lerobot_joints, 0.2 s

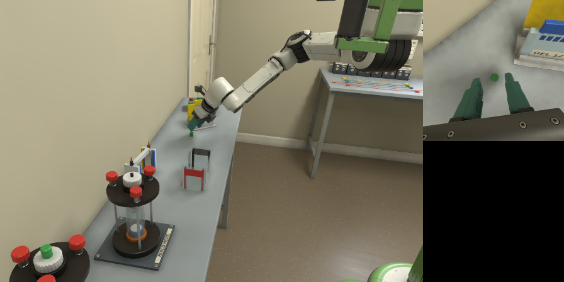R joints 65 83 -127 101 32 -51 -87, 894 -230 57, 50 -23 -84, -41 -91 1, 38. Torso joints 550. Base. Camera 546 929 619, 20 -86 -46, -97 -25 5
{"j1.pos": 64.6, "j2.pos": 82.9, "j3.pos": -126.7, "j4.pos": 100.8, "j5.pos": 32.4, "j6.pos": -50.6, "j7.pos": -87.1, "grip.pos": 40, "t1.pos": 549.5, "forward.pos": 0.0, "left.pos": 0.0, "turn_left.pos": 0.0}

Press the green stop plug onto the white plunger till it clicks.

{"j1.pos": 64.3, "j2.pos": 82.4, "j3.pos": -126.9, "j4.pos": 99.6, "j5.pos": 32.4, "j6.pos": -50.0, "j7.pos": -87.4, "grip.pos": 40, "t1.pos": 549.3, "forward.pos": 0.0, "left.pos": 0.0, "turn_left.pos": 0.0}
